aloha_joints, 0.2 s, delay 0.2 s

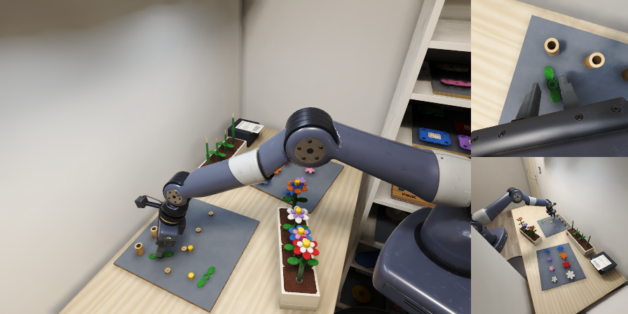R joints -36 82 35 10 43 -26, 628 452 52, 22 31 -93, 83 -56 1, 32. Torso joints 580. Base. Camera 86 654 733, 60 -56 -57, -68 -73 -1
[-0.635, 1.428, 0.604, 0.178, 0.746, -0.450, 0.29, 0.580, 0.000, 0.000, 0.000]

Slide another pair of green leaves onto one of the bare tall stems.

[-0.635, 1.433, 0.601, 0.181, 0.742, -0.452, 0.29, 0.580, 0.000, 0.000, 0.001]
